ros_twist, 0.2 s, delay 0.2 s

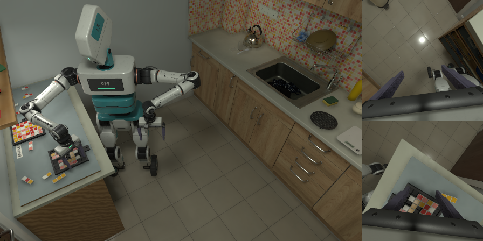R 488 -167 83, 0 1 -100, 82 -58 -1, 88. L 340 269 106, 0 0 -100, 0 -100 0, 128. Base. Camera 1311 420 1256, -70 2 -72, 2 100 1

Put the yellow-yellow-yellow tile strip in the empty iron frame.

right_twist: {linear: {x: 0.132, y: -0.160, z: -0.045}, angular: {x: 0.04, y: 0.00, z: -0.32}}
right_gripper: {position: 0.088}
left_twist: {linear: {x: 0.000, y: 0.000, z: 0.000}, angular: {x: 0.00, y: 0.00, z: 0.00}}
left_gripper: {position: 0.128}
cmd_vel: {linear: {x: 0.000, y: 0.000}, angular: {z: 0.00}}
